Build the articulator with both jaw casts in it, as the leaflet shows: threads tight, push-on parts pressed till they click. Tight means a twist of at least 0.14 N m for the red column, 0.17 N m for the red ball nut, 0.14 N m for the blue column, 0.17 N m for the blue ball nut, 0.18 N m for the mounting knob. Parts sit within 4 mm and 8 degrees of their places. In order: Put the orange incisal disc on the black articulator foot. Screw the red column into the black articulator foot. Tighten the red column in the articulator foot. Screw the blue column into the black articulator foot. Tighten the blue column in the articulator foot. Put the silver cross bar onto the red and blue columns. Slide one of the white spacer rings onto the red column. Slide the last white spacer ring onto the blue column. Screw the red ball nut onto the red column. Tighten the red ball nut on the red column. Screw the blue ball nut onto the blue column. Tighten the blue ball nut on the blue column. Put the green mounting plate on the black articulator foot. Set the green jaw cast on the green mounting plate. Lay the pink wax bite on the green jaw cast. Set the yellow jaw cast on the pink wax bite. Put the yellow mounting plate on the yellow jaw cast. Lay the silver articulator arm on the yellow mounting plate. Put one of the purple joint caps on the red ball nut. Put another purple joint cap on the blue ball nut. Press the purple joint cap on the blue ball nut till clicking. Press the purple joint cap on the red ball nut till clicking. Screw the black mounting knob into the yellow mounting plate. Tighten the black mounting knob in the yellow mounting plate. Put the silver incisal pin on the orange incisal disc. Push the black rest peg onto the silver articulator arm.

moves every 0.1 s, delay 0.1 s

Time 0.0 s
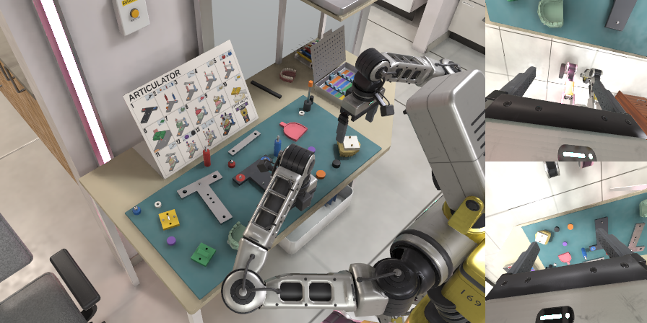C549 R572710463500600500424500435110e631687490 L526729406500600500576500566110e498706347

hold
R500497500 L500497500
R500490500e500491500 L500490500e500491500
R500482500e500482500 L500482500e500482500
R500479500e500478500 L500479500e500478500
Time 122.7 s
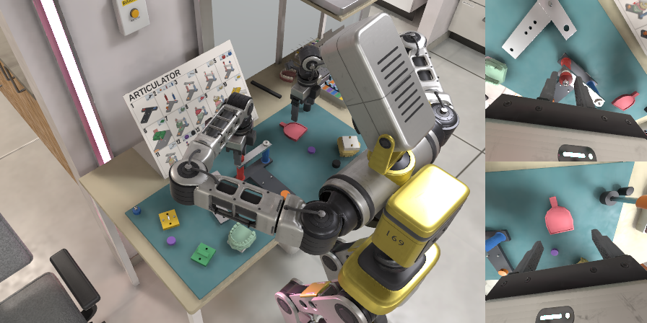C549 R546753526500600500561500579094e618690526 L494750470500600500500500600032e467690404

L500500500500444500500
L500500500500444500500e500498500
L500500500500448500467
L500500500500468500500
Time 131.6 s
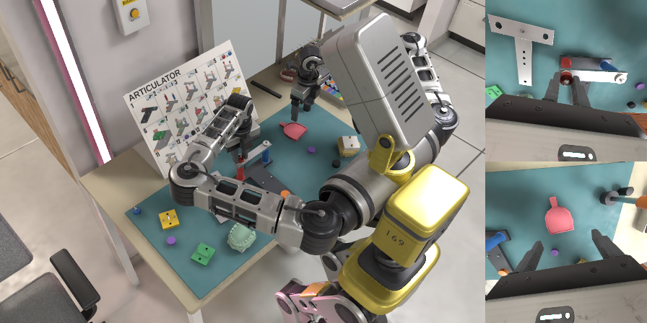C549 R546753526500600500561500579094e618690526 L494750470500600500593500535022e467691403

L500500500500556500500e500500500
L500500500500556500500
L500500500500556500500
L500500500500556500500e500498499
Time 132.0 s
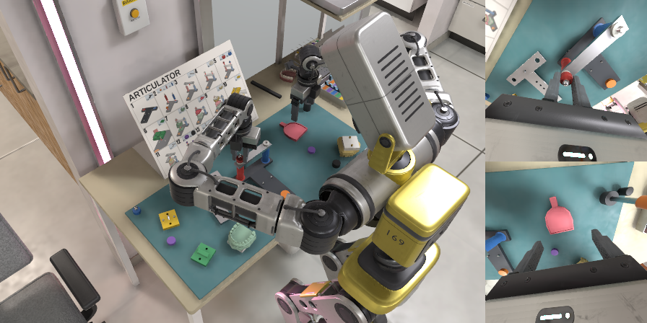C549 R546753526500600500561500579094e618690526 L494750470500600500589500454022e467692403

Re500500500 L500500500500556500500
L500500500500556500500
L500500500500556500500
L500500500500556500500
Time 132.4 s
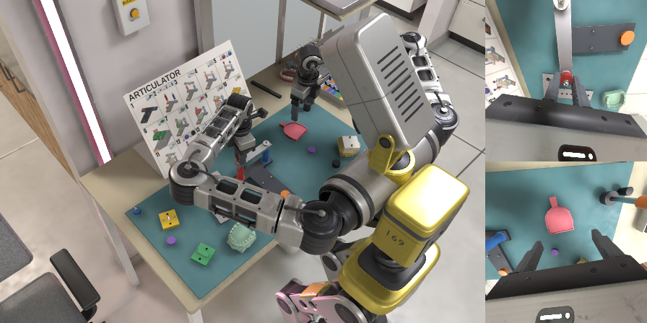C549 R546753526500600500561500579094e618690526 L494750470500600500524500403022e467691403

L500500500500556500500
L500500500500556500500
L500500500500556500500e500500500
L500500500500556500500
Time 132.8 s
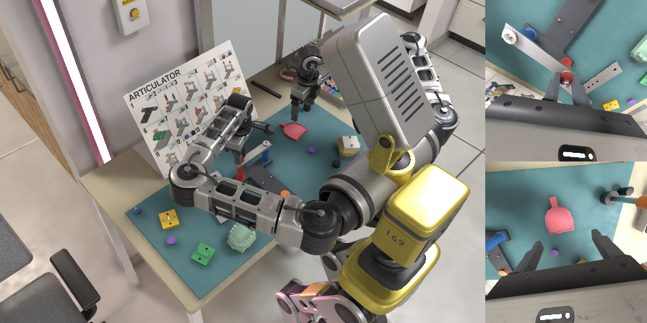C549 R546753526500600500561500579094e618690526 L494750470500600500444500417022e467692403

L500500500500556500500
L500500500500555500500e500498499
L500500500500555500500
L500500500500552500500
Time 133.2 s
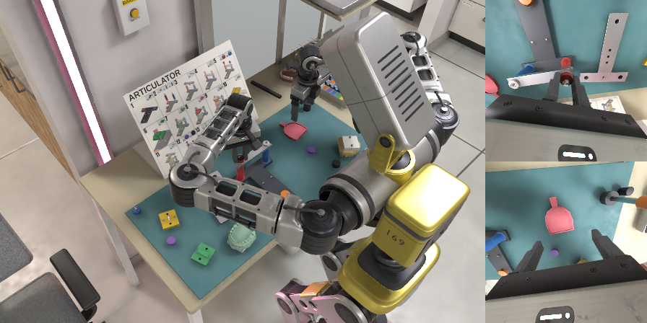C549 R546753526500600500561500579094e618690526 L494750470500600500401500486022e467692404

L500500500500533500500
L500500500500512500500
hold
hold
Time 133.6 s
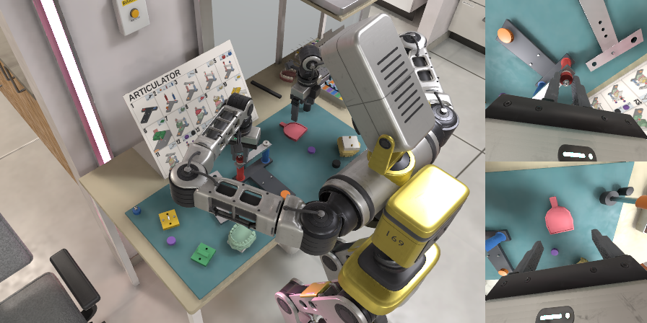C549 R546753526500600500561500579094e618690526 L494750470500600500403500526022e467693404

L500500500500500500510
hold
L500500500500496500500
L500500500500476500500
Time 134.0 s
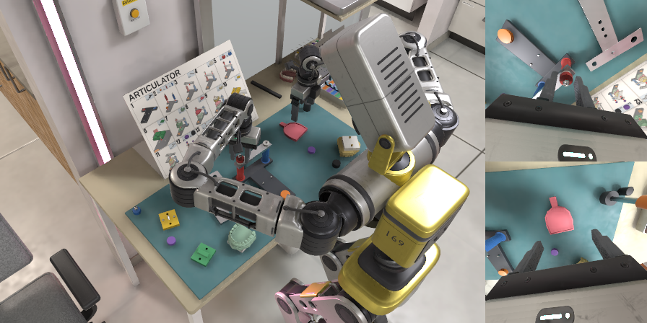C549 R546753526500600500561500579094e618690526 L494750470500600500403500526032e467693404

L500500500500456500500e500498500
L500500500501446500500
L500500500501444500500
Re500501500 L500500500500444500500e500498500
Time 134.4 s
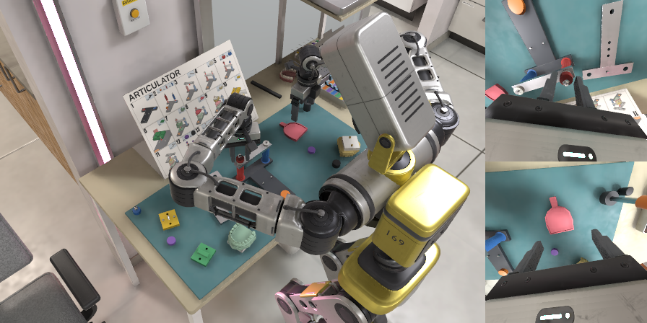C549 R546753526500600500561500579094e618690526 L494750470500600501408500461032e467693403

L500500500499444500500
L500500500500444500500
L500500500500444500500e500499500
L500500500500444500500
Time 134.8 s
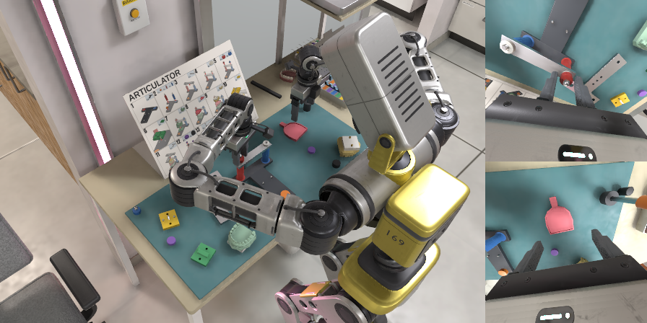C549 R546753526500600500561500579094e618690526 L494750470500600500467500405032e467692403

L500500500500444500500
L500500500500445500500e500497499
L500500500500445500500
L500500500500444500500
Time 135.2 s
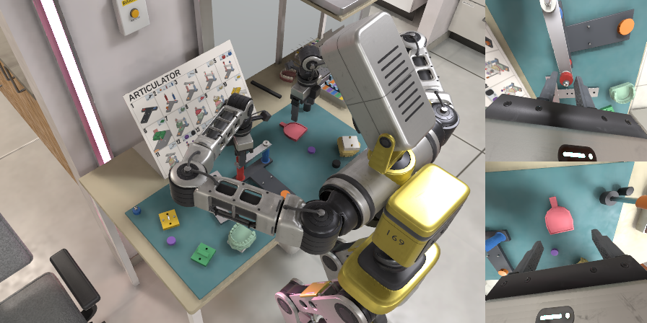C549 R546753526500600500561500579094e618691526 L494751470499600500557500418032e467691404

L500499500500444499500
L500500500500444500500e500497500
L500501500500444500500
L500500500500444500500
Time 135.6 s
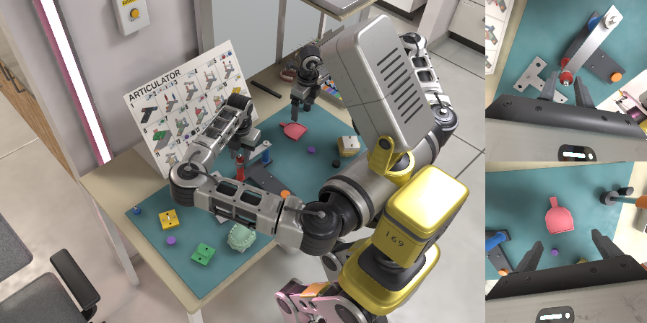C549 R546753526500600500561500579094e618690526 L494750470500600500598500478032e467691404

L500500500500444500500
L500500500501444500500e500499500
L500500500501444500500
L500500500500444500500e500498500
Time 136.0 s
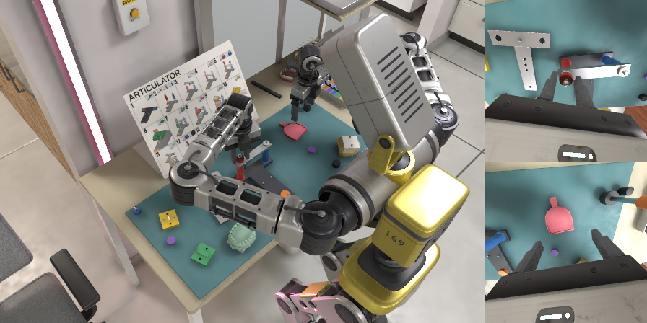C549 R546753526500600500561500579094e618690526 L494750470500600500581500559032e467691403

L500500500500444499500
L500500500500444500500e500496499
L500500500500444500500
L500500500500445500500
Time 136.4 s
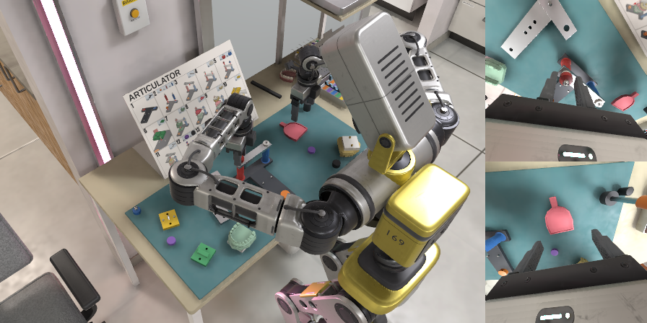C549 R546753526500600500561500579094e618691526 L494751470500600500510500600032e467690404

L500500500500445500500
L500500500500444500500
L500500500500448500467e500497500
L500500500500467500500
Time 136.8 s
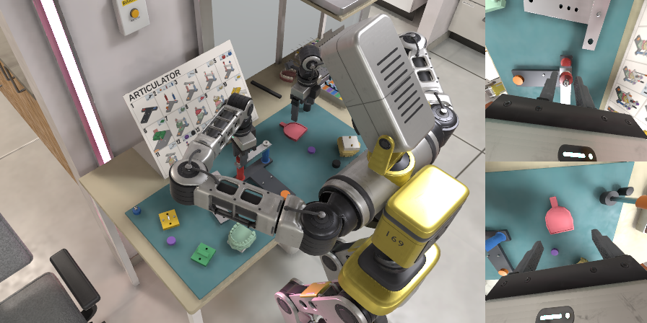C549 R546753526500600500561500579094e618690526 L494750470500600500433500574032e467690404

hold
hold
L500500500500504500500
L500500500500523500500
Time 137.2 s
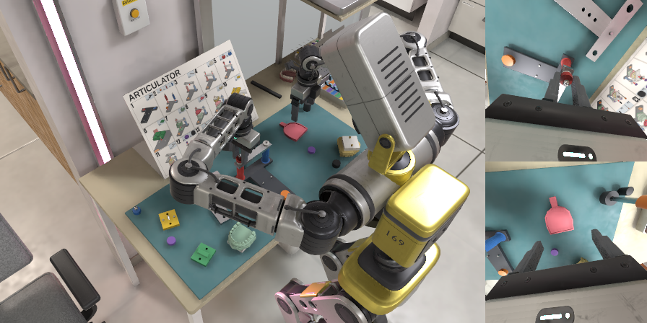C549 R546753526500600500561500579094e618690526 L494750470500600500421500561022e467690404

L500500500500544500500
L500500500500554500500e500501500
L500500500500556500500
L500500500500556500500
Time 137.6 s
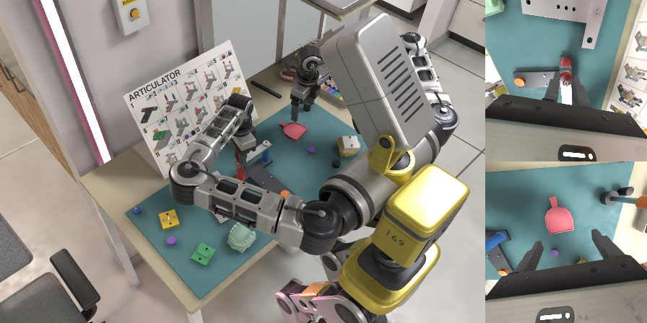C549 R546753526500600500561500579094e618690526 L494750470500600500484500599022e467691404

L500500500500556500500e500500500
L500500500500556500500
L500500500500556500500
L500500500500556500500e500500500
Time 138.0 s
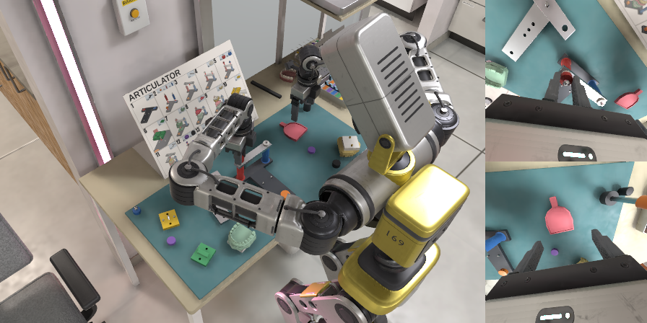C549 R546753526500600500561500579094e618690526 L494750470500600500554500584022e467691403

L500500500500556500500
L500500500500556500500
L500500500500556500500e500500500
L500500500500556500500
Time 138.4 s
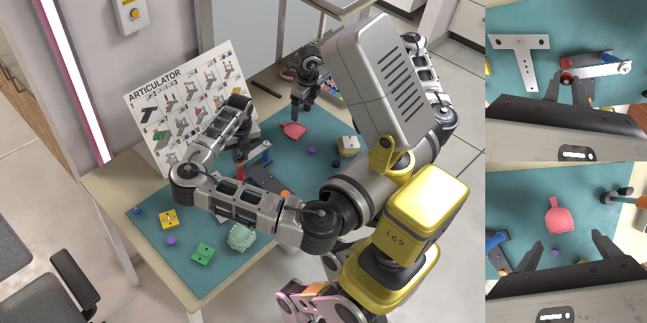C549 R546753526500600500561500579094e618690526 L494751470500600500599500515022e467691403

L500500500500556500500
L500500500500556500500e501499502
L500500500500556500500
L500500500500556501500
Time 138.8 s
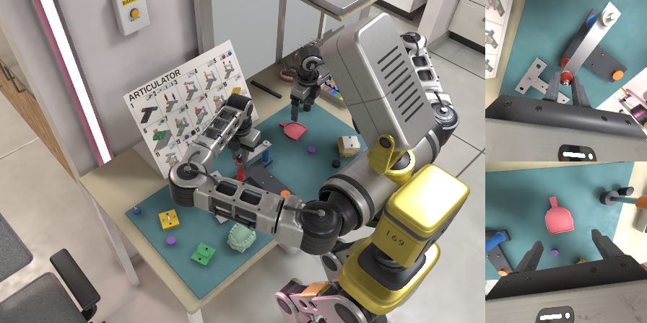C549 R546753526500600500561500579094e618690526 L494751470500600500577500436022e467692403

L500500500500556501500
L500500500500556500500e500500500
L500500500500556500500
L500500500500556500500
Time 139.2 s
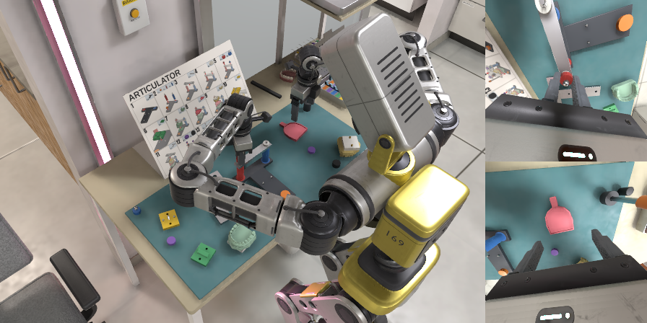C549 R546753526500600500561500579094e618690526 L494751470500600500504500400022e467692403

Re501500500 L500500500500556500500e500499500
L500500500500556500500
L500500500500556500500
L500500500500556500500
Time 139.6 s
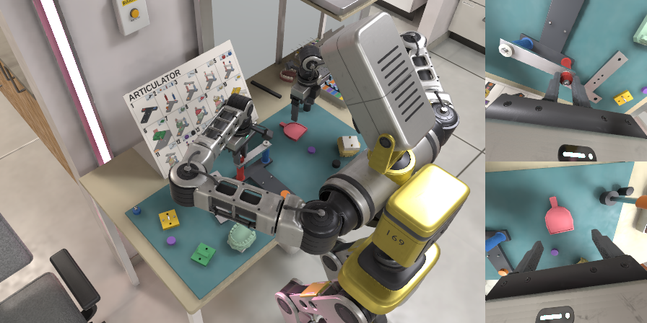C549 R546753526500600500561500579094e618690526 L494751470500600500428500431022e467692403

L500500500500556500500e500498499
L500500500500556500500
L500500500500552500500
L500500500500532500500
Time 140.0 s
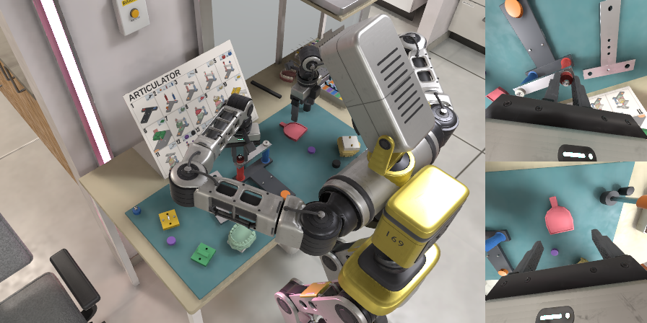C549 R546753526500600500561500579094e618691526 L494751470500600500401500516022e467693403

L500500500500511500500
hold
hold
L500500500500500500510
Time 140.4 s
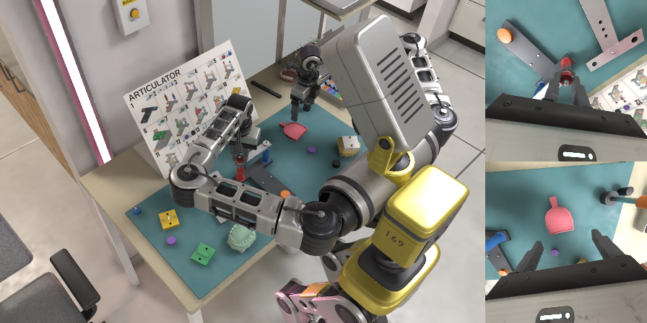C549 R546753526500600500561500579094e618691526 L494751470500600500403500526022e467693403

hold
hold
hold
L500500500500496500500
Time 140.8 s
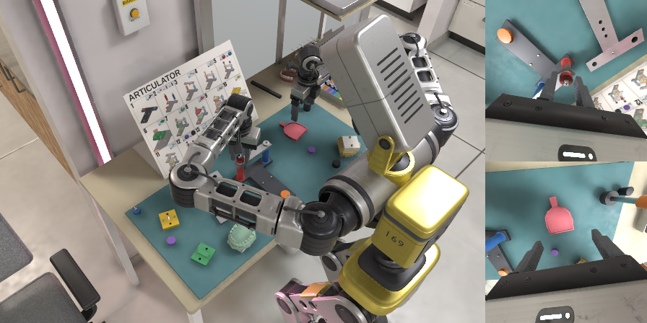C549 R546753526500600500561500579094e618691526 L494751470500600500403500526032e467693403

L500500500500477500500
L500500500500456500500e500497500
L500500500500446500500
L500500500500444500500
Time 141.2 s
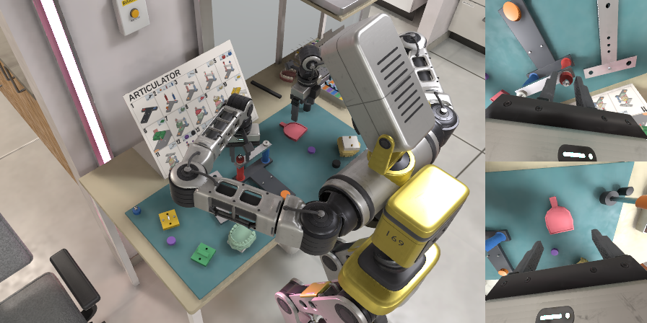C549 R546753526500600500561500579094e618690526 L494751470500600500404500472032e467692403

L500501500500443500500e500500500
L499500500500443500500
L500500500500444500500
L500500500500444500500
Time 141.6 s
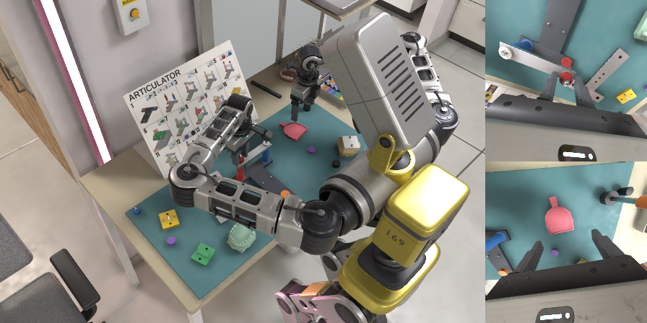C549 R546753526500600500561500579094e618690526 L494751470500600500458500409032e467693403

L500500500500444500500
L500500500500444500500e501494501
L500500500500444500500
L500499500500444500500
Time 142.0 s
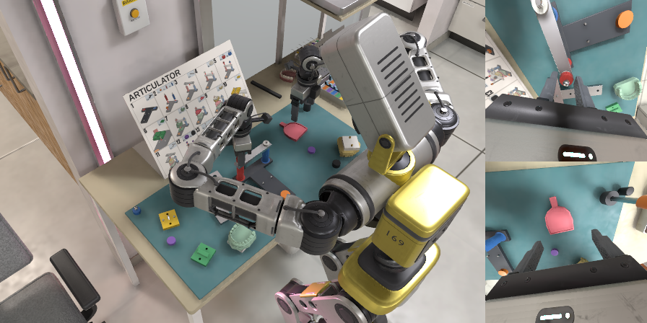C549 R546753526500600500561500579094e618690526 L494751470500600500550501413032e467692403

L500500500500444500500
L500501500500444500500e500499500
L500500500500444500500
L500500500500444500500
